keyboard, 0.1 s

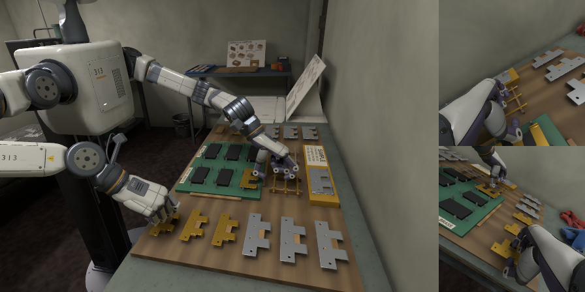R -171 412 461, 4 97 24, 99 1 -17, 13, tips 17 27 107, 17 67 108, 6 44 74, -10 40 66, -21 39 60. L 132 408 574, -2 97 -25, -96 6 29, 32, tips 15 -15 108, 16 -79 109, 6 -43 74, -10 -40 66, -22 -39 60. Base. Camera 1296, -3 45 89, 100 6 0

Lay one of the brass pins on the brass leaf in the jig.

L> x13 thumb 1 -9 0 index 1 7 0
